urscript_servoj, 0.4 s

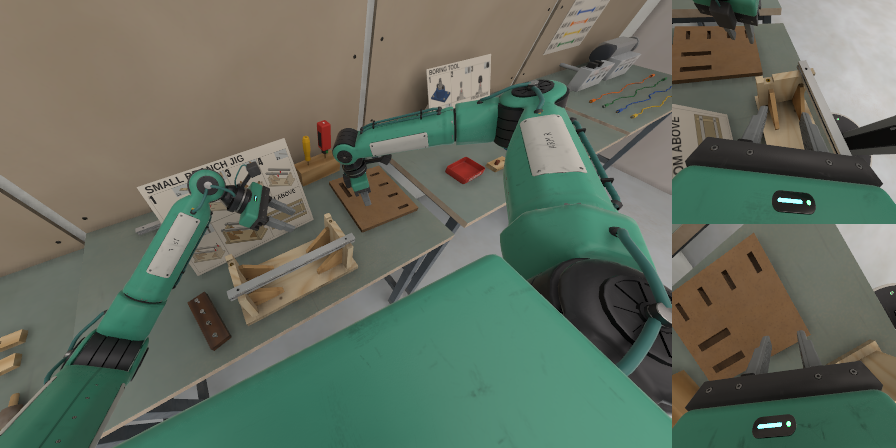R joints 94 49 -114 98 82 -87 -19, 568 -357 129, -11 -32 -94, -94 35 0, 38. L joints 45 12 -46 94 -96 85 -50, 528 -88 198, -27 -72 -64, -94 35 0, 48. Torso joints 673. Base. Camera 123 -32 677, 55 -27 -79, -43 -90 0
servoj([1.6360, 0.8497, -1.9943, 1.7169, 1.4337, -1.5173, -0.3283]) # right
rq_move(166) # right
servoj([0.7896, 0.2149, -0.7964, 1.6357, -1.6769, 1.4806, -0.8779]) # left
rq_move(145) # left
set_torso([0.673])
set_base([0.000, 0.000, 0.0000])

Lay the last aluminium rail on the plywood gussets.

servoj([1.6373, 0.8524, -1.9945, 1.7209, 1.4328, -1.5174, -0.3269]) # right
servoj([0.7891, 0.2151, -0.7970, 1.6401, -1.6787, 1.4800, -0.8748]) # left
set_base([0.066, 0.070, -0.1924])
